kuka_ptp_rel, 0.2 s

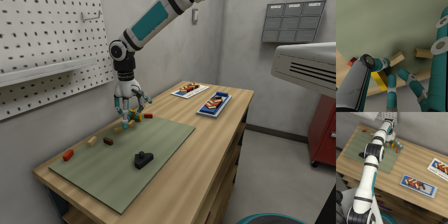R joints -60 71 54 0 55 0, 407 611 874, 0 0 -100, 49 87 0, 23, tips 0 -19 147, 109 -35 132, 12 16 147, -12 16 147, -113 -37 129. Torso joints 785. Base. Camera -266 585 1207, 88 -16 -45, -20 -98 -3

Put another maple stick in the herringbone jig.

PTP_REL {A1 -0.81, A2 2.37, A3 -1.75, A4 -0.01, A5 -0.50, A6 -0.14}
GRIP(13.5)
SET_thumb({thumb_x 0.0, thumb_y 5.7, thumb_z -0.2})
SET_middle({middle_x -3.9, middle_y -4.5, middle_z -0.1})
SET_ring({ring_x 4.3, ring_y -5.1, ring_z -0.1})
